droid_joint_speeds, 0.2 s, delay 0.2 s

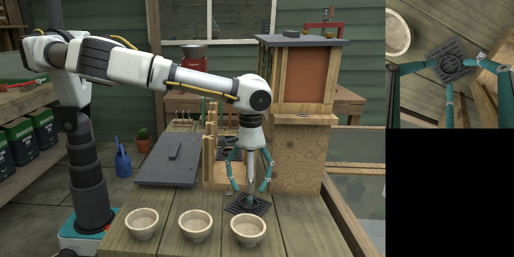R joints 95 42 -113 49 -76 74 99, 694 -384 50, 3 -2 -100, 6 100 -2, 65, tips 0 -39 199, 34 20 199, -33 20 199. Torso joints 338. Base. Camera 607 -1057 500, -10 93 -36, 100 9 -2

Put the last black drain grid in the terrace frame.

[-0.03, 0.00, 0.00, 0.00, 0.00, -0.02, 0.00, 0.68, 0.000, 0.010, 0.000, -0.010, -0.005, 0.000, 0.010, -0.010, 0.000, 0.000, 0.000, 0.000, 0.00]
